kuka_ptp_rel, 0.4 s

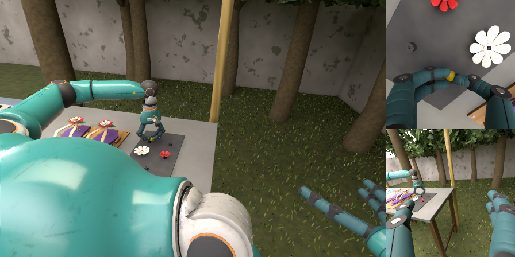R joints 1 30 98 128 129 -88 67, 232 -452 256, 87 48 -7, 48 -88 -8, 126, tips 0 -75 146, 12 74 147, -12 74 147. L joints 105 53 -71 86 -91 89 -165, 569 135 27, 0 0 -100, -75 67 0, 6, tips 0 14 130, 12 -9 131, -12 -10 131. Torso joints 381. Base. Camera -135 -252 551, 83 23 -50, 30 -95 6

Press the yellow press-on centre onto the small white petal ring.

L: PTP_REL {A1 0.76, A2 0.23, A3 0.46, A4 0.14, A5 0.60, A6 0.94, A7 0.12}
L: GRIP(0.0)
L: SET_index({index_x 0.0, index_y 1.1, index_z -0.4})
